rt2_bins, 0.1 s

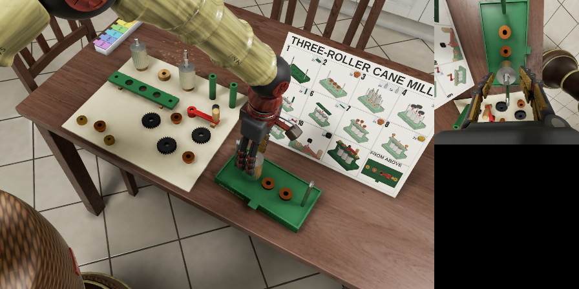R 676 46 111, -1 0 -100, -88 -48 0, 62. Camera 356 -373 898, 26 51 -82, 90 -44 1

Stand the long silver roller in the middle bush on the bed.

0 127 135 144 128 128 128 134
